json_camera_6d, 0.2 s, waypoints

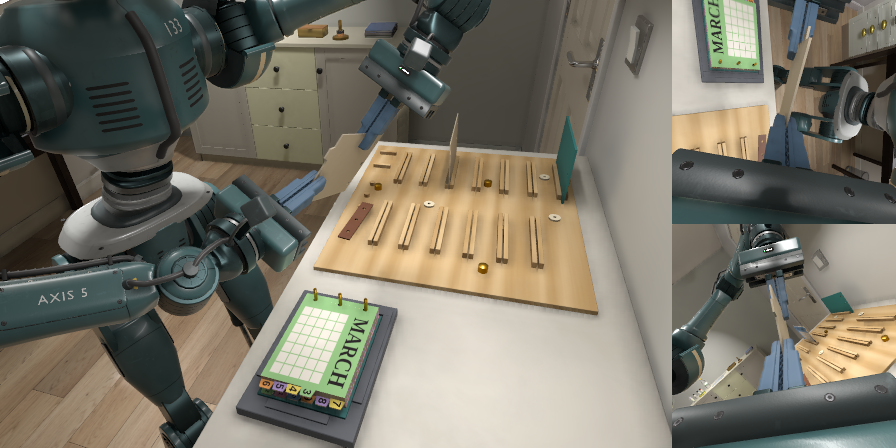R -29 -53 599, 62 -54 57, 75 63 -21, 2. L 40 -120 646, -54 75 39, -74 -64 20, 1. Base. Camera 521, -6 -83 -56
{"right": {"position": [-0.029, -0.053, 0.599], "rotation": [0.246, -0.550, -0.798, 0.746, 0.633, -0.206], "gripper": 0.002}, "left": {"position": [0.040, -0.120, 0.646], "rotation": [-0.401, 0.182, -0.898, -0.743, -0.639, 0.202], "gripper": 0.001}, "base": [0.000, 0.000, 0.000]}

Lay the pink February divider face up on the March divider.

{"right": {"position": [-0.029, -0.052, 0.599], "rotation": [0.246, -0.550, -0.798, 0.746, 0.634, -0.207], "gripper": 0.000}, "left": {"position": [0.039, -0.120, 0.646], "rotation": [-0.401, 0.182, -0.898, -0.742, -0.639, 0.202], "gripper": 0.032}, "base": [0.000, 0.000, 0.000]}
